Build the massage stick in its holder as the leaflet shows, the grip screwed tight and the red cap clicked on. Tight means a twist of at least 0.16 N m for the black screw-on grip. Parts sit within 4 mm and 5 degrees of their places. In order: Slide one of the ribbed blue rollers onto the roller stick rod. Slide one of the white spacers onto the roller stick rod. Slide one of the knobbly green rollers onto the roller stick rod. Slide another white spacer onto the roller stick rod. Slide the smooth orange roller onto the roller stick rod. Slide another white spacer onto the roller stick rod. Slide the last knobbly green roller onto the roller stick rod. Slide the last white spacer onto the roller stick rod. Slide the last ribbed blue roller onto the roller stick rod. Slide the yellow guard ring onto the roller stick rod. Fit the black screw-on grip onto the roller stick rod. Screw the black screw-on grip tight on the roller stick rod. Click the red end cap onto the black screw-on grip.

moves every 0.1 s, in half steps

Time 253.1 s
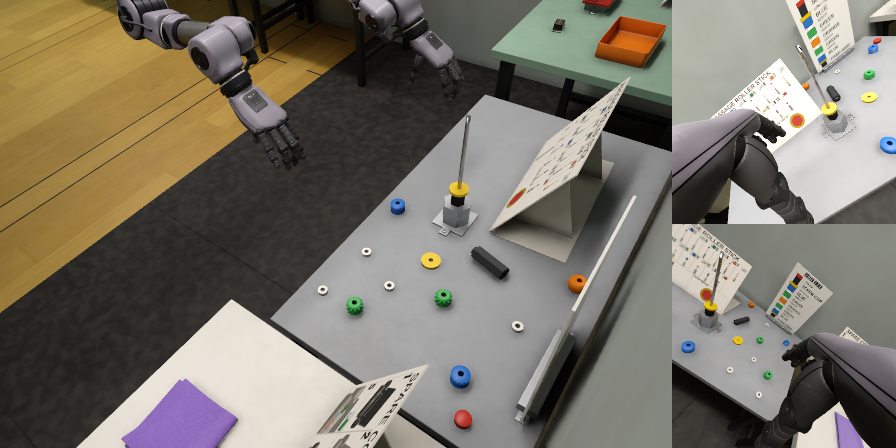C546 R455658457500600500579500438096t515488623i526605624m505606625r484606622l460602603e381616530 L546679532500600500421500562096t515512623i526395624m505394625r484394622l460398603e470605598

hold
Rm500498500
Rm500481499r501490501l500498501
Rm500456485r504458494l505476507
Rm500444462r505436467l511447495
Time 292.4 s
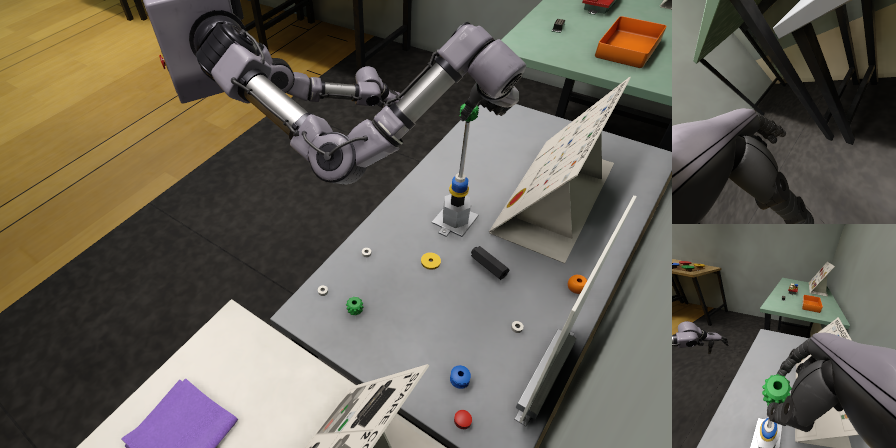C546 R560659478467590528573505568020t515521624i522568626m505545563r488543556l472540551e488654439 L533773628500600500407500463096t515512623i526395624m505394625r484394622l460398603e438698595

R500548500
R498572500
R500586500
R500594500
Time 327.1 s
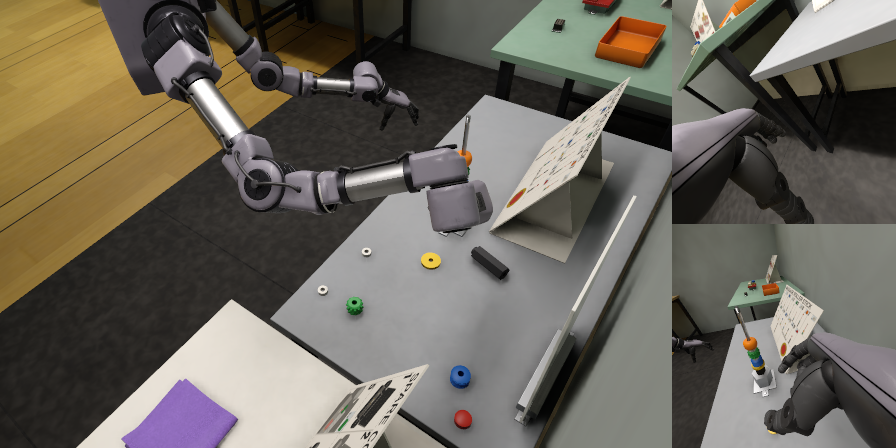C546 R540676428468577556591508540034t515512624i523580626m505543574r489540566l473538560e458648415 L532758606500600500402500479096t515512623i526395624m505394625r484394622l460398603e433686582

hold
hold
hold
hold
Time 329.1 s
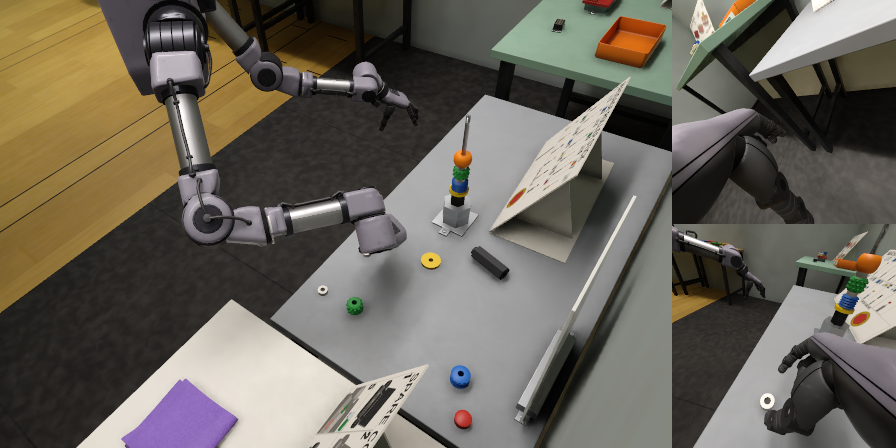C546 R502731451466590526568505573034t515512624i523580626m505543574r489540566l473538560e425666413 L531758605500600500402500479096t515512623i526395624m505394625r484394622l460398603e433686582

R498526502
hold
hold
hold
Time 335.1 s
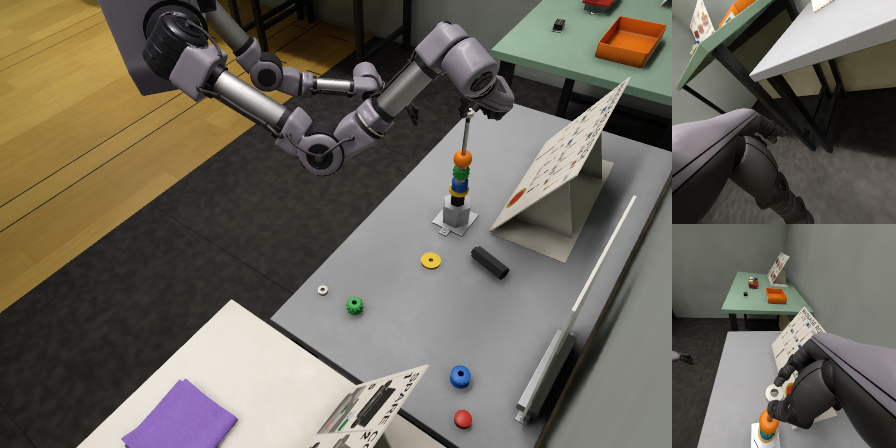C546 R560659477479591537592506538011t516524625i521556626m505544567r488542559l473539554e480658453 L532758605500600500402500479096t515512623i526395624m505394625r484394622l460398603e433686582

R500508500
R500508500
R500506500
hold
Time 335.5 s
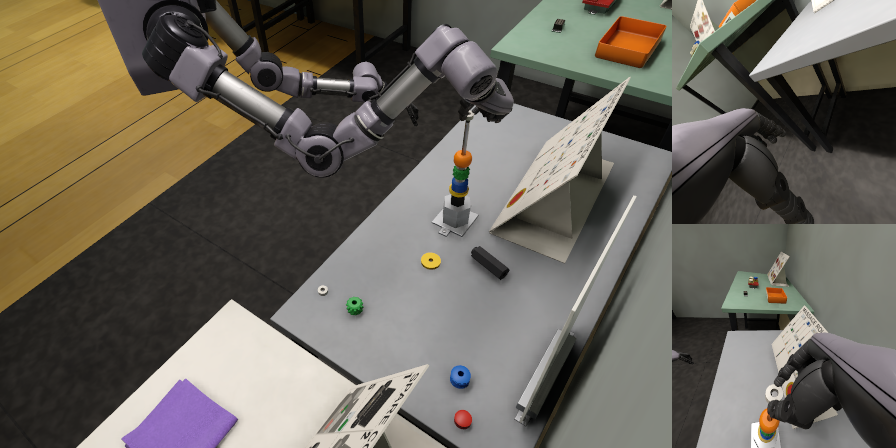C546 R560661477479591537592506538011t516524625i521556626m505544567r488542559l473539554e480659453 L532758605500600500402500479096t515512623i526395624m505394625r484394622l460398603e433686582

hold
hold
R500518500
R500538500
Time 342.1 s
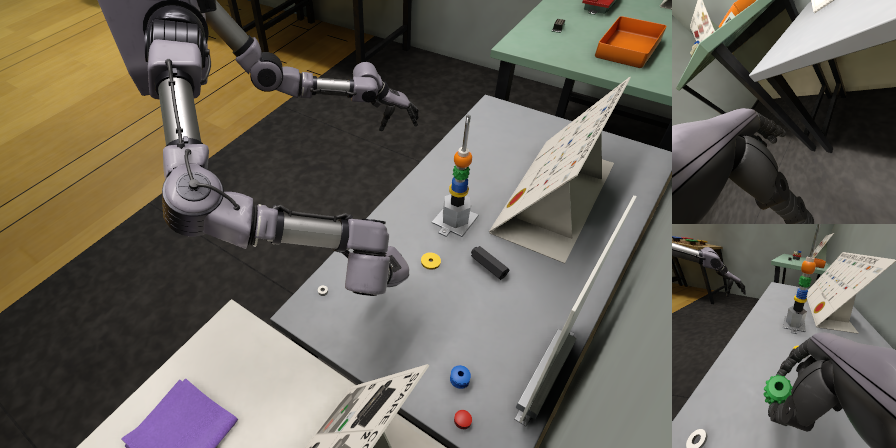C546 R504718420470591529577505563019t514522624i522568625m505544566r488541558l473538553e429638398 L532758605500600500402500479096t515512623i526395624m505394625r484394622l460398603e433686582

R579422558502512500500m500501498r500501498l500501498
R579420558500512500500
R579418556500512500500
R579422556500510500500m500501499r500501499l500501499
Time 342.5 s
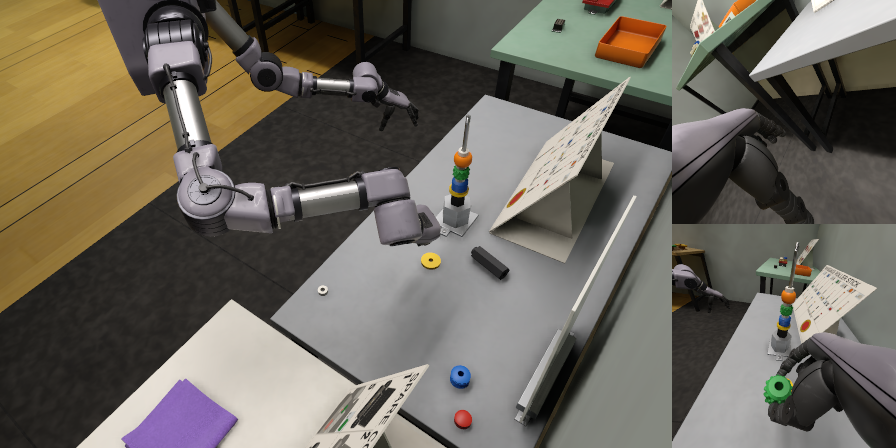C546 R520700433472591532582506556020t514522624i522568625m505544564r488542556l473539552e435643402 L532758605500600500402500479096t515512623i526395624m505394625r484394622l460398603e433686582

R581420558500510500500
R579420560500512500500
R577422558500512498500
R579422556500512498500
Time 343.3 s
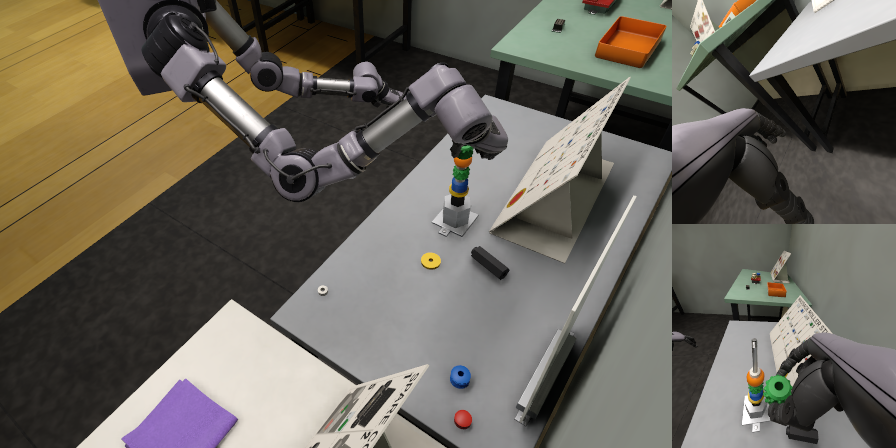C546 R555665458478590537591505542020t514522624i522568626m505545563r488543555l472540551e472656436 L532758605500600500402500479096t515512623i526395624m505394625r484394622l460398603e433686582

R553438559500508500500
R525460551
R502478542498502498500
R495492524
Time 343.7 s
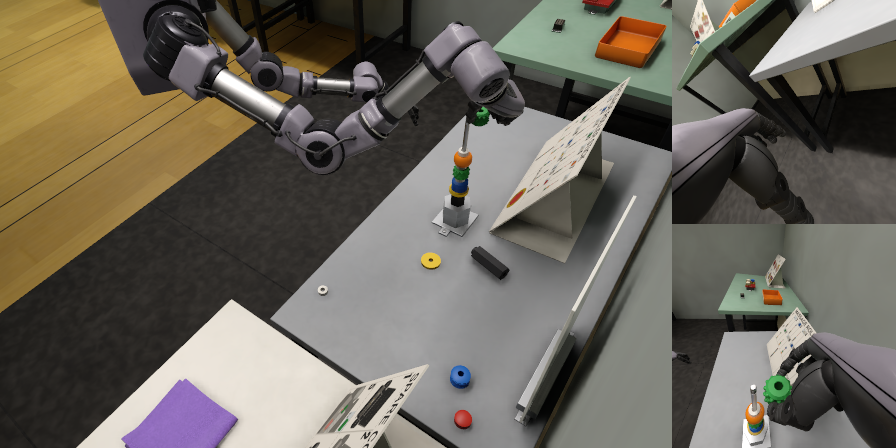C546 R562655469479590537592505538020t515522624i522568626m505545563r488543555l472540551e481653448 L532758605500600500402500479096t515512623i526395624m505394625r484394622l460398603e433686582

R498500508
hold
hold
hold
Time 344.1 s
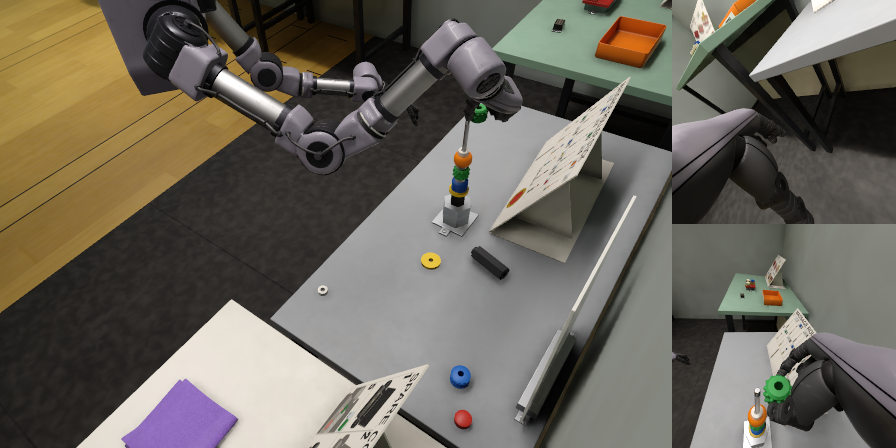C546 R562655470480591537592505538020t515522624i522568626m505545563r488543555l472540551e481654449 L532758605500600500402500479096t515512623i526395624m505394625r484394622l460398603e433686582

hold
hold
R495500510
R491498522
R488500529
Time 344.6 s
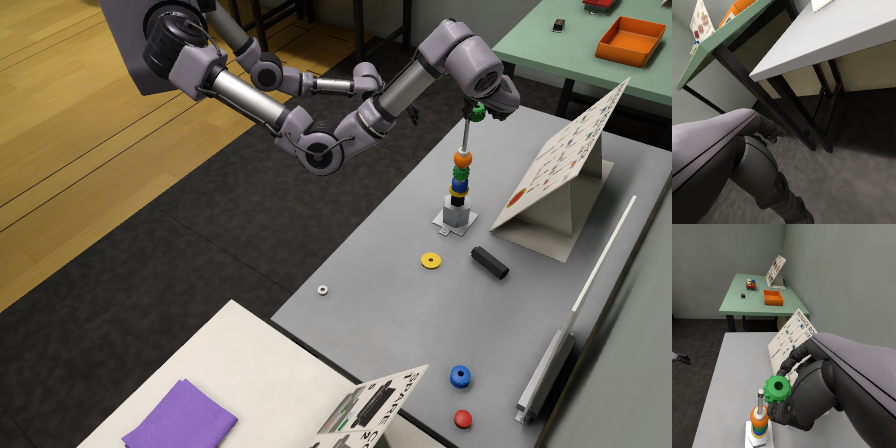C546 R561655472480591537592505538020t515522624i522568626m505545563r488543555l472540551e481655449 L532758605500600500402500479096t515512623i526395624m505394625r484394622l460398603e433686582

R489502527
R491504520
R493504514
R498506508
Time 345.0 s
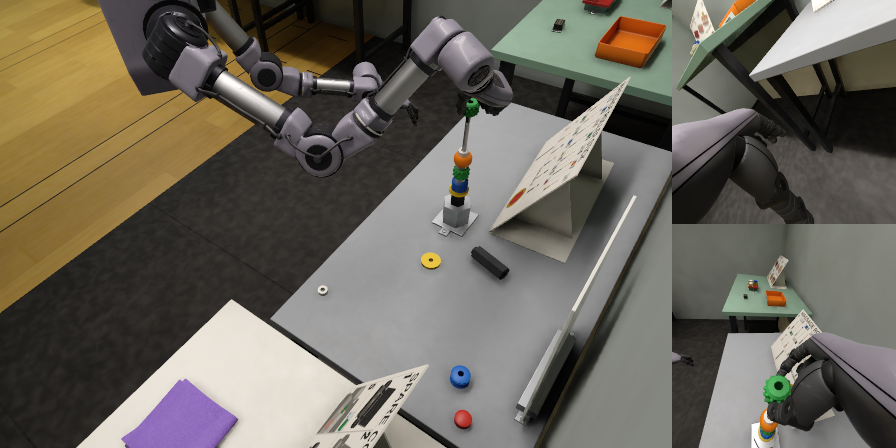C546 R559656477480591537592505538020t515522624i522568626m505545563r488543555l472540551e480658451 L532758605500600500402500479096t515512623i526395624m505394625r484394622l460398603e433686582

R500506502
R500508500
R500510500
R500510500
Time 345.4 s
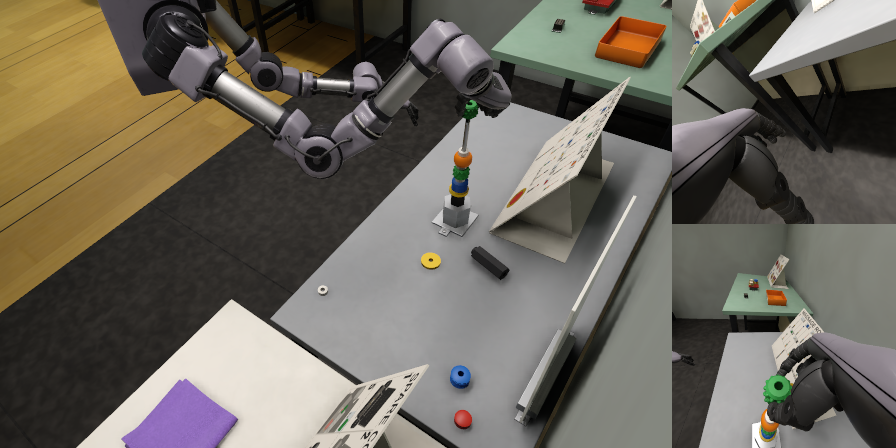C546 R559657477480591537592505538020t515522624i522568626m505545563r488543555l472540551e479659451 L532758605500600500402500479096t515512623i526395624m505394625r484394622l460398603e433686582

R500508500
hold
hold
hold
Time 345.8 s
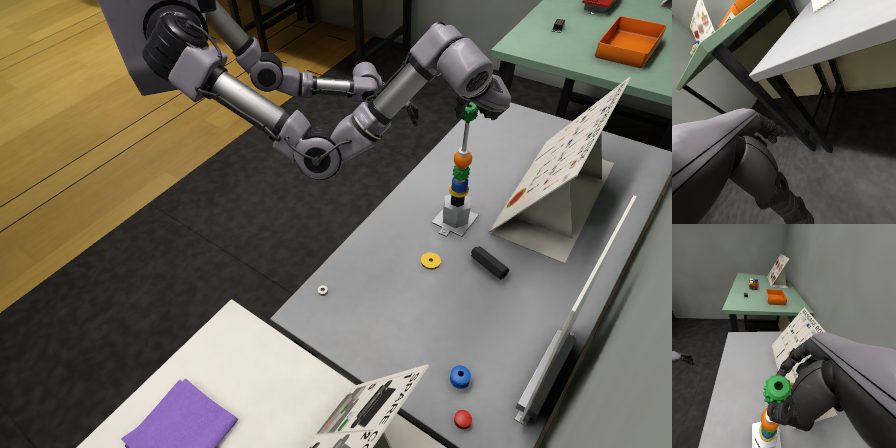C546 R559659477480591537592505538020t515522624i522568626m505545563r488543555l472540551e479659451 L532758605500600500402500479096t515512623i526395624m505394625r484394622l460398603e433686582

R500524500
R500552500
R498576502
R500586500
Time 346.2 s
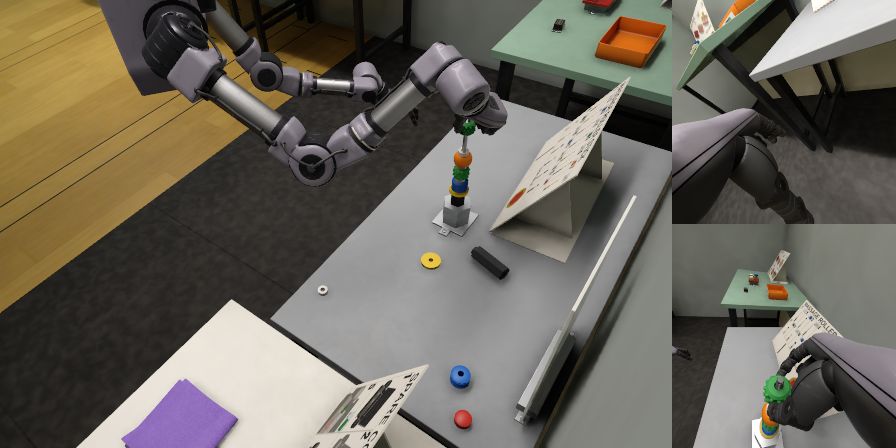C546 R559671477480591537592505538020t515522624i522568626m505545563r488543555l472540551e475663451 L532758605500600500402500479096t515512623i526395624m505394625r484394622l460398603e433686582

R500576500
R500554500
R500530500
hold
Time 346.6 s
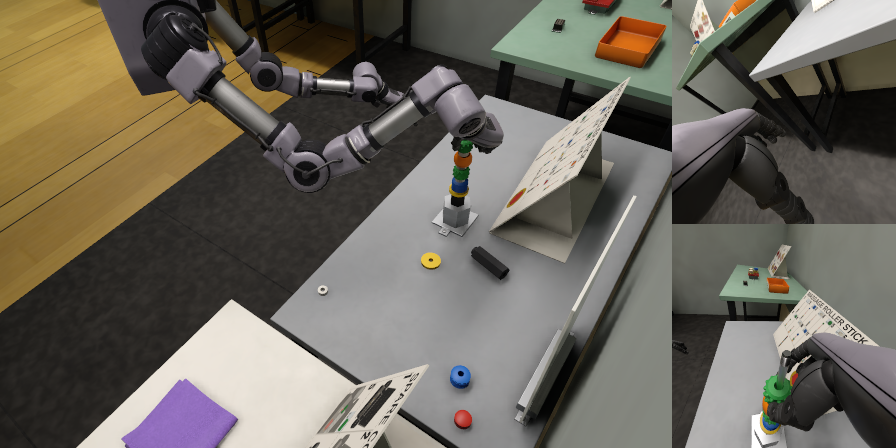C546 R559681477480591537592505538020t515522624i522568626m505545563r488543555l472540551e472668452 L532758605500600500402500479096t515512623i526395624m505394625r484394622l460398603e433686582

hold
hold
R500502500t501508499i499493498
R500504500t500501500i500499500
Rt500499500i500501500
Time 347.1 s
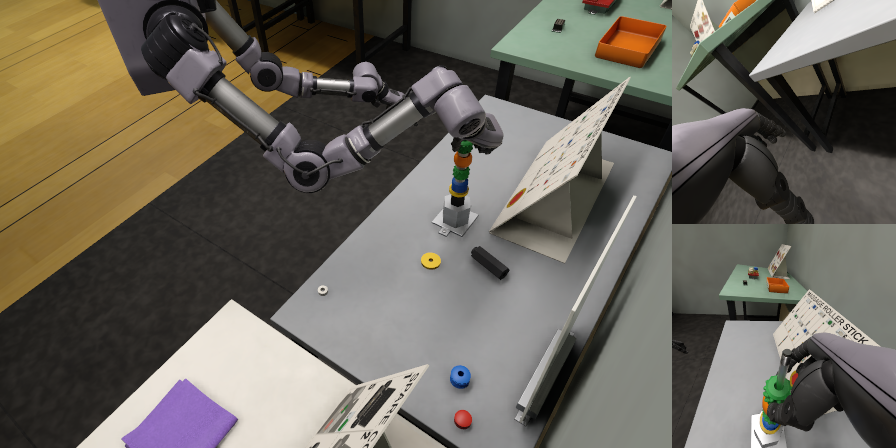C546 R559681477480591537592505538022t515521625i522569626m505545563r488543555l472540551e472668452 L532758605500600500402500479096t515512623i526395624m505394625r484394622l460398603e433686582

R500500496
R507498480t500499500i500501500
R514498459t500499500i500501500
R507504440500496500500t500495500i500505500m500500501r500500501
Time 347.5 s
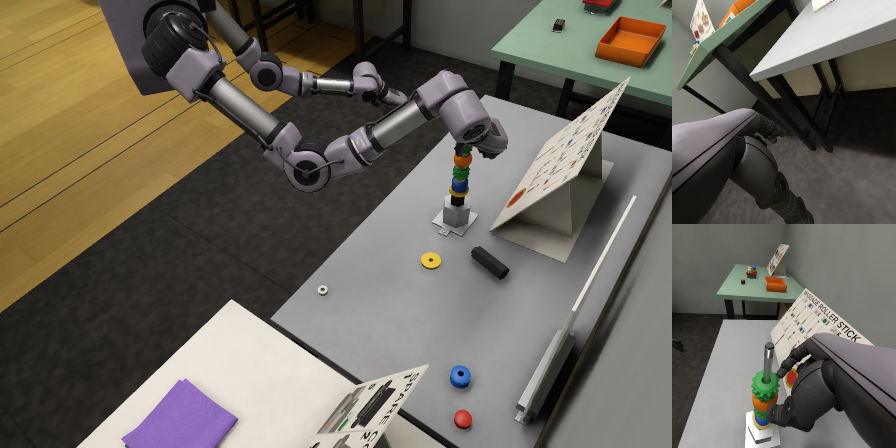C546 R560681471480591537592505539024t515519625i523571626m505545563r488543555l472540551e472666450 L532758605500600500402500479096t515512623i526395624m505394625r484394622l460398603e433686582

R487512433500490500500t500493500i501508500m500499505r500498505l500499504
R449530439500484500500t500495500m500500506r500498507l501498505
R417546448500478500500m500500506r500498508l501498506
R398554453500476500500m500500506l500499505
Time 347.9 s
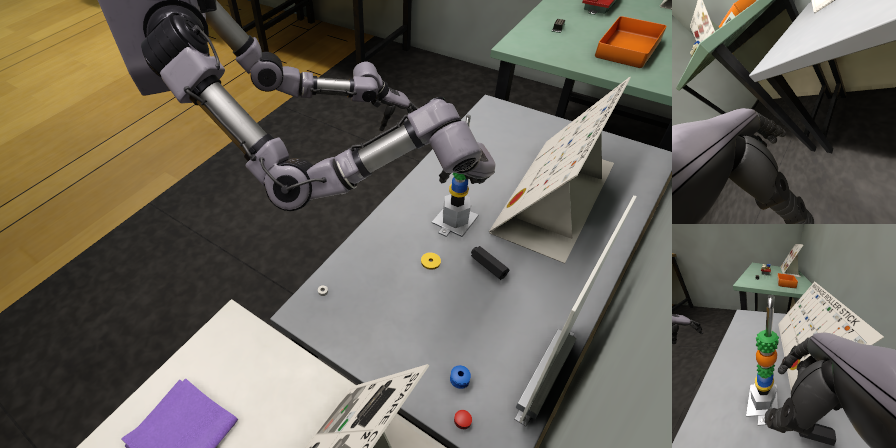C546 R548689459475591534586505551033t515514625i523578626m505545569r489540563l473538556e464666436 L532758605500600500402500479096t515512623i526395624m505394625r484394622l460398603e433686582

R398554455500474500500m500499505r500500504
R400554455502474502500m500499504r500500502l500500502
R402552455502474502500l500500501
R398554455502474502500
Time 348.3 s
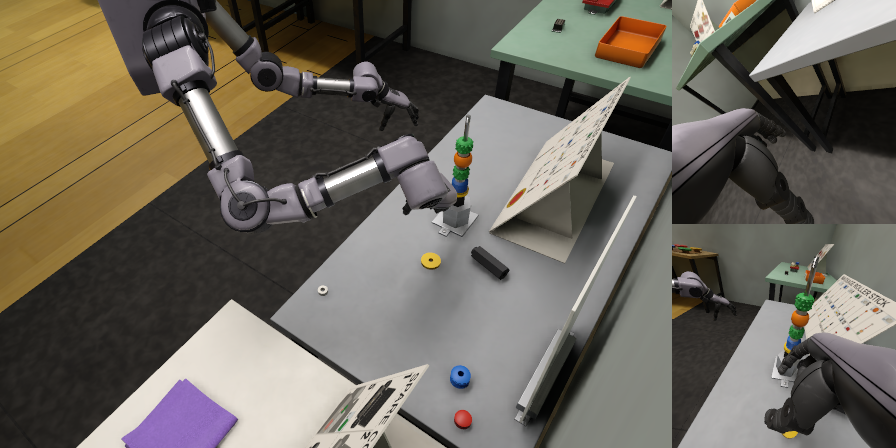C546 R526700449469591528575505566033t515514625i523579626m505544574r489540566l473538559e445662417 L532758605500600500402500479096t515512623i526395624m505394625r484394622l460398603e433686582

R398554455500474500500
R398554453500474500500
R400552455502474502500
R398552455502474502500
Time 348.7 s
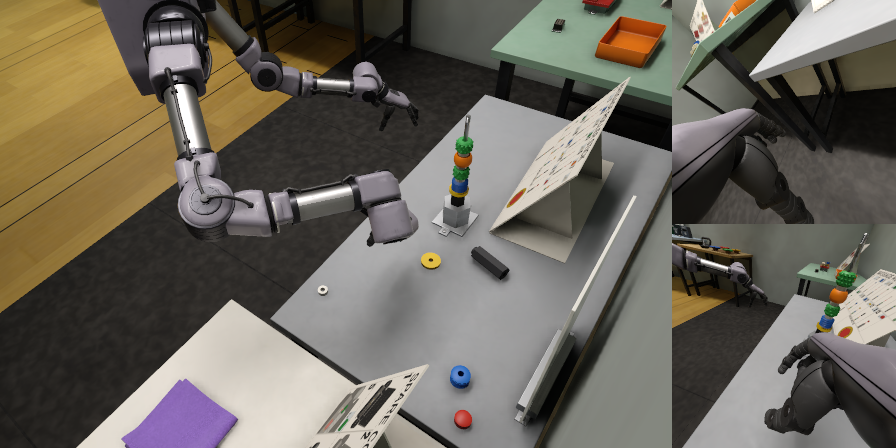C546 R504712439464591522561505579033t515514625i523579626m505544574r489540566l473538559e432648403 L532758605500600500402500479096t515512623i526395624m505394625r484394622l460398603e433686582

R398552455500474500500
R398554453500474500500
R404552455500476502500
R416556462500478502500
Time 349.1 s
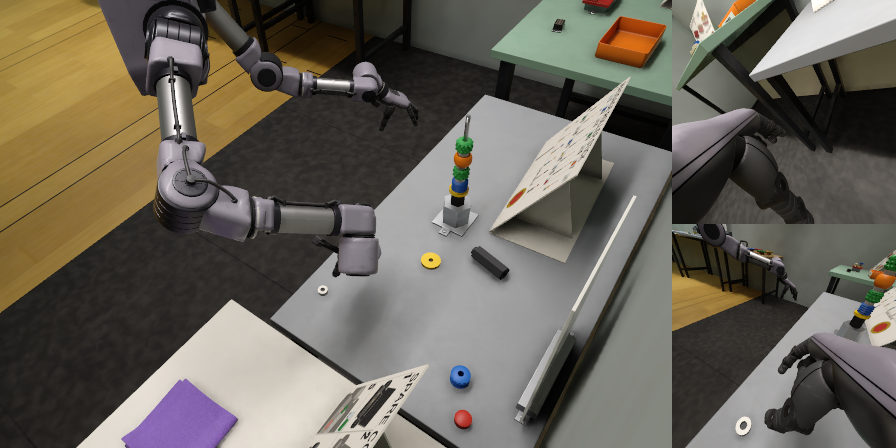C546 R482723428460591515545505589033t515514625i523579626m505544574r489540566l473538559e427635397 L532758605500600500402500479096t515512623i526395624m505394625r484394622l460398603e433686582

R429560470500482500500
R457556482500488500500
R480544491
R496524500
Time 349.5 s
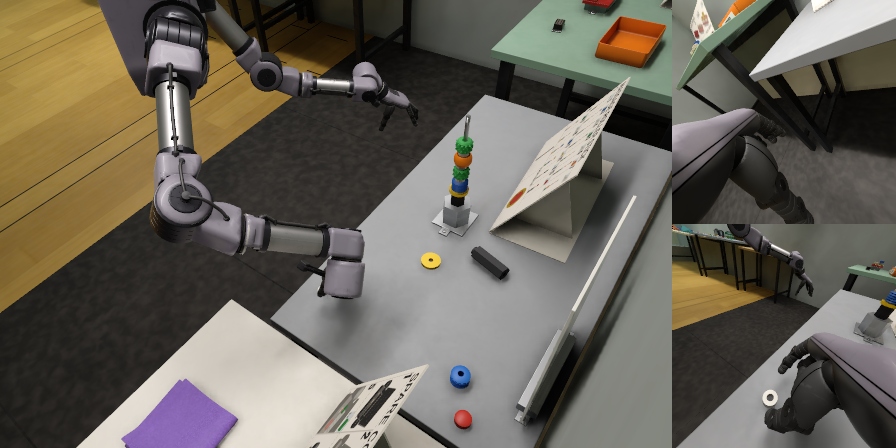C546 R474734425460591512539505592033t515514625i523579626m505544574r489540566l473538559e422643399 L531758605500600500402500479096t515512623i526395624m505394625r484394622l460398603e433686582

hold
hold
R500500500
R500502500t500502500i500498500
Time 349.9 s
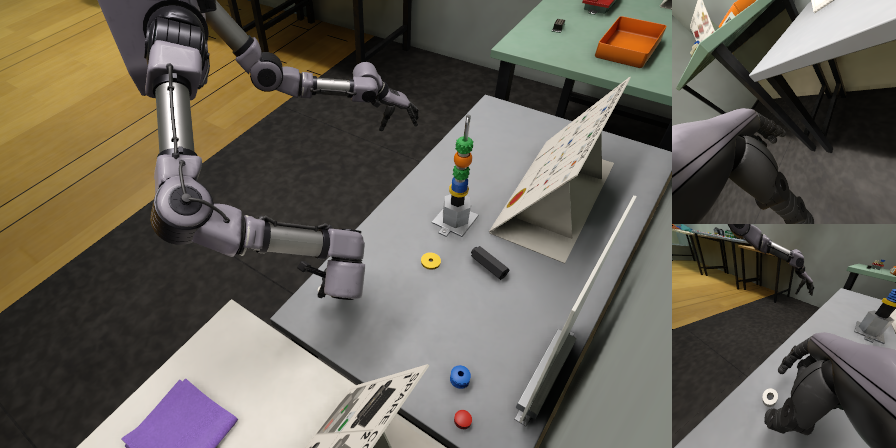C546 R474734425459591512538505592033t515514625i523579626m505544574r489540566l473538559e421645400 L532758605500600500402500479096t515512623i526395624m505394625r484394622l460398603e433686582

R496510502t500505500i499495500
R494518504
R492522504t500505500i499495500
R494524504t500504500i499494500
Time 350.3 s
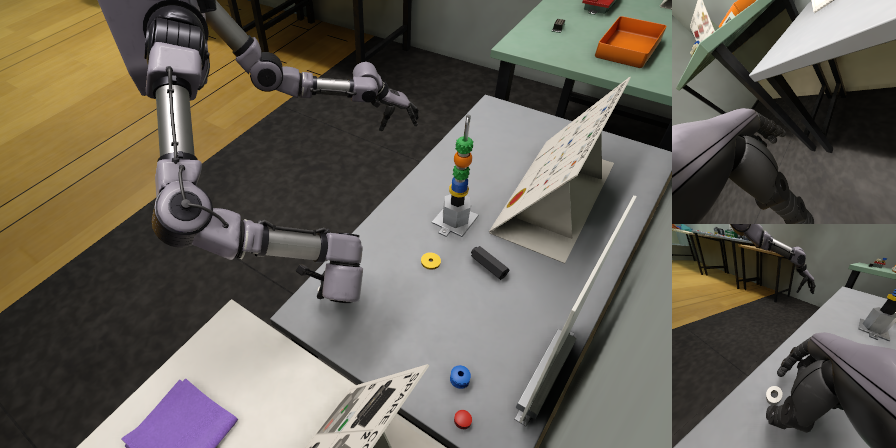C546 R473738425459591512538505592025t515519625i523573626m505544574r489540566l473538559e420649401 L532758605500600500402500479096t515512623i526395624m505394625r484394622l460398603e433686582

R498522502t500504500i499494500
R498520502t500504500i499494500
R498512500t500505500i499494500
R500506498t500505500i499494500
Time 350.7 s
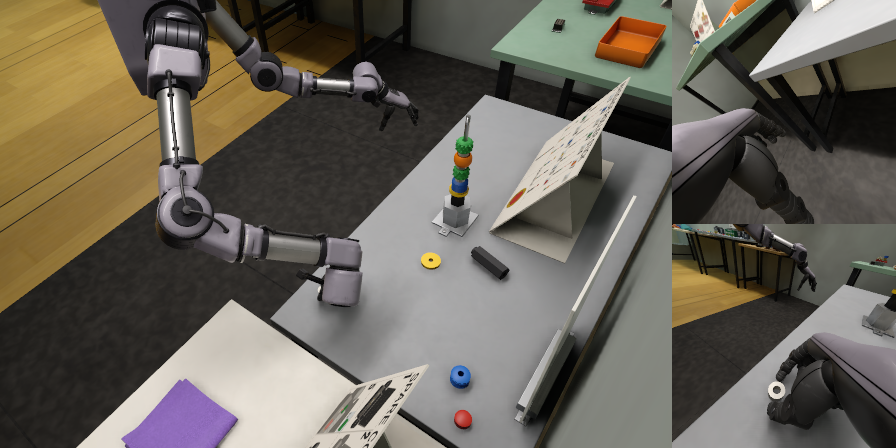C546 R473742425459591512538505592016t516523625i522565626m505544574r489540566l473538559e419653404 L532758605500600500402500479096t515512623i526395624m505394625r484394622l460398603e433686582

R500504500t499505500i499494500
Rt499505500i500494500
Rt499506500i500494500
Rt499507499i500493499
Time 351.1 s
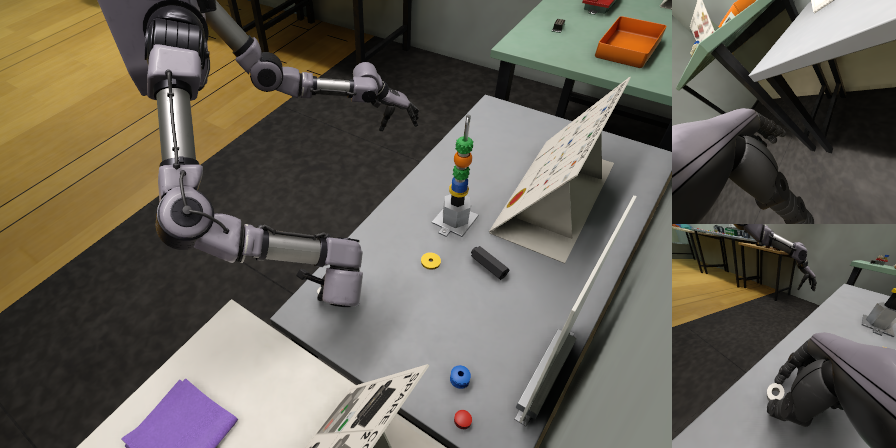C546 R473742425459591511538506592012t516524625i522560626m505544574r489540566l473538559e419653404 L532758605500600500402500479096t515512623i526395624m505394625r484394622l460398603e433686582

Rt499506498i500495498
Rt499511497i499492497m500500498r500500498l500500498
Rt499513497i499490496m500500497r500500497
Ri499491497l500500497
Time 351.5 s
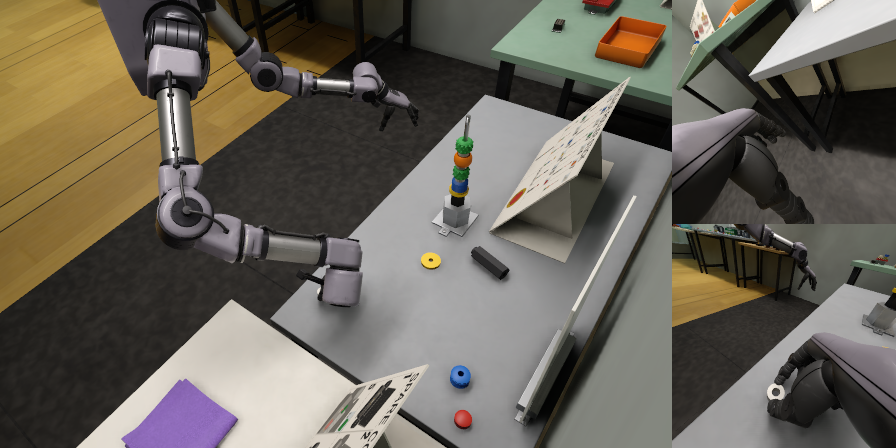C546 R473742425459591511538506592011t516525625i521558626m505544572r489540564l473538557e419654404 L532758605500600500402500479096t515512623i526395624m505394625r484394622l460398603e433686582

R500500504m500500497r500500497
R502480502t499513497i499491497m500500497r500500497l500500498
R506454504t501513497m500500497l500500498
R526430509500506500500t503509498i500493497m500500497r500500497l500500498
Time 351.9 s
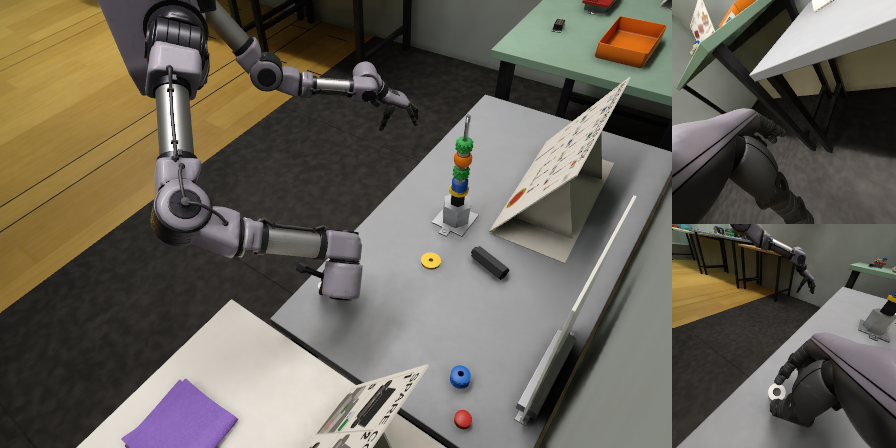C546 R474735426460591512539506592010t514527624i521559626m505544568r489540560l473538555e420647401 L531758605500600500402500479096t515512623i526395624m505394625r484394622l460398603e433686582

R551420521500514502500t503508499i499493498m500500497l500501498
R576420532502518500500t503509498i499492497m500500497r500501498
R592420541502522500500t502508499i500493498l500501499
R596420543500524500500t501509498i499491497r500501499l500501499
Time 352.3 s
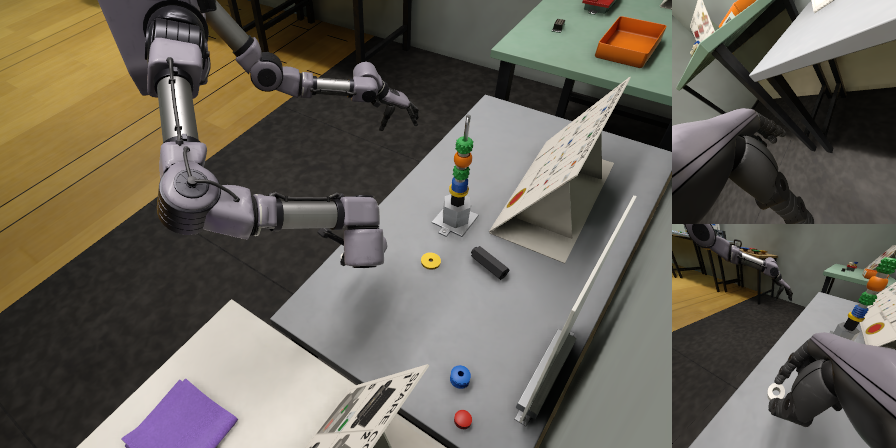C546 R491717433461591517552506585010t516526625i522559626m505544565r488541558l473539553e427636398 L532758605500600500402500479096t515512623i526395624m505394625r484394622l460398603e433686582

R598422541500524500500t501510498i499490497m500501499r500501499
R598422541502526500500t501511497i499489496m500501498l500501499
R598422543502526500500t502512497r500501498l500501498
R598424543500524500500i499489496
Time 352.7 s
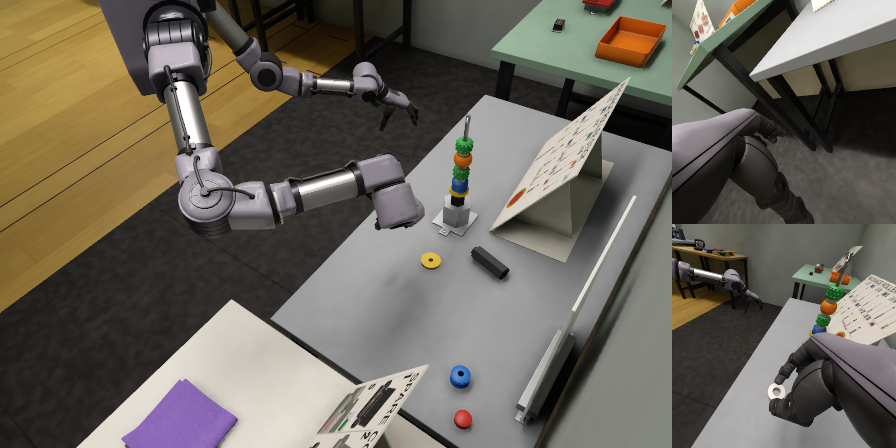C546 R512700443465590524567506574010t515527625i521559626m505545563r488542557l472540552e434644402 L532758605500600500402500479096t515512623i526395624m505394625r484394622l460398603e433686582

R598424543500524500500m500500499r500501499
R598422543500524500500
R598424543500524500500
R598424543498524498500
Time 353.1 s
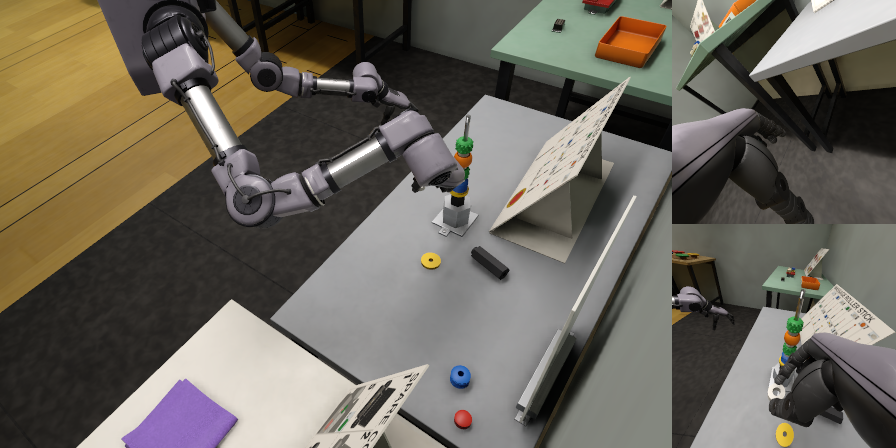C546 R534683452470590531579506561010t515527625i521559626m505545563r488543556l472540551e449658416 L532758605500600500402500479096t515512623i526395624m505394625r484394622l460398603e433686582

R596424543498524500500
R596422543500524500500
R596424543500524500500
R588428545498522500500
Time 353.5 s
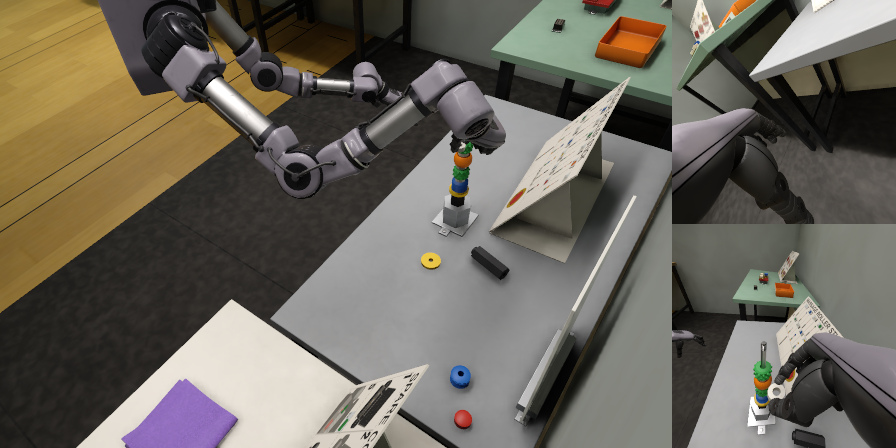C546 R555666462475590536589506546010t515527625i521559626m505545563r488543556l472540551e471658436 L532758605500600500402500479096t515512623i526395624m505394625r484394622l460398603e433686582

R574436546498518500500
R542456546498512498500
R508478542498506498500t503512497
R495494526t503510498i499490497
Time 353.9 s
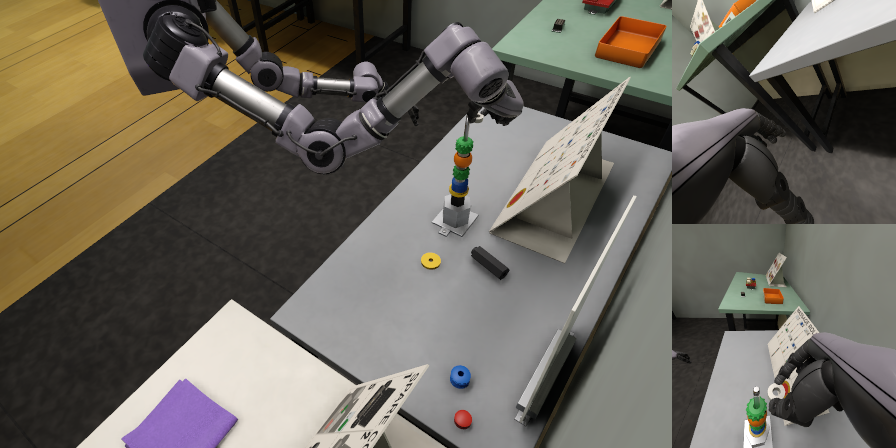C546 R562657471479590537592506539010t516527625i521559626m505545563r488543556l472540551e481654449 L532758605500600500402500479096t515512623i526395624m505394625r484394622l460398603e433686582

R497500510t503509498i499491497
Rt502508498i499492497m500500501l500500501
Rt501506499i499494498m500500502r500499502
Rm500499503r500499503l500499502
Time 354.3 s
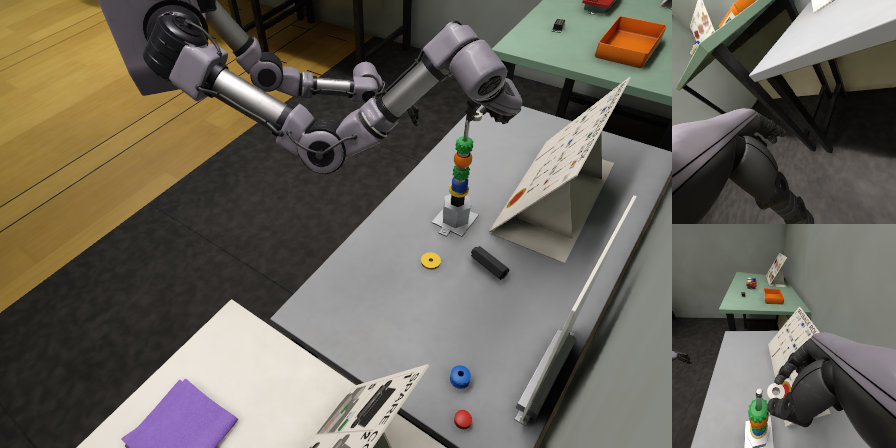C546 R562657471479591537592506539011t517526625i521559626m505545564r488543557l472540552e481654450 L532758605500600500402500479096t515512623i526395624m505394625r484394622l460398603e433686582

Rm500499503l500499502
Rm500499503r500499502l500499502
hold
hold
R495500510
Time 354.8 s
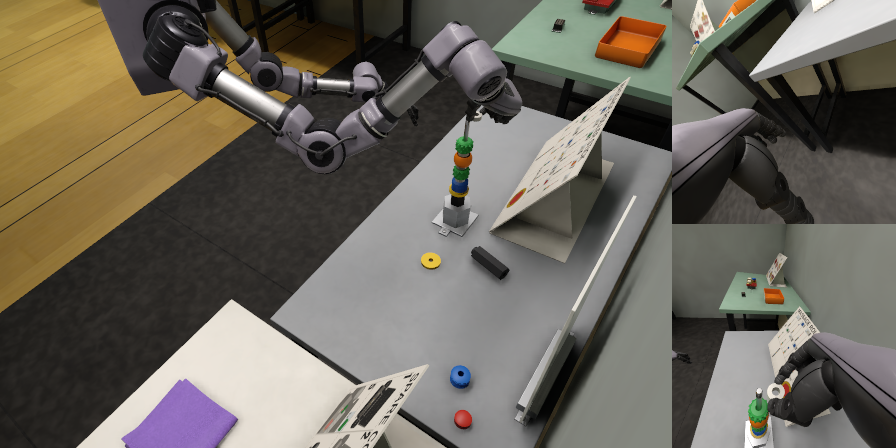C546 R562657471479591537592506539011t517526625i521559626m505544567r488541560l473539554e481654450 L532758605500600500402500479096t515512623i526395624m505394625r484394622l460398603e433686582

R491500518
R491500522
R491502522
R493504518
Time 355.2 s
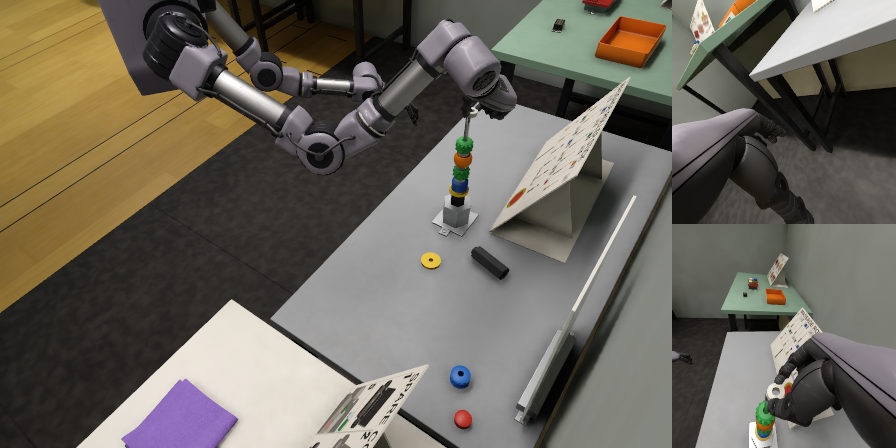C546 R560657476479591537592506539011t517526625i521559626m505544567r488541560l473539554e480657452 L532758605500600500402500479096t515512623i526395624m505394625r484394622l460398603e433686582

R495504512
R498506506
R500508502
R500508500
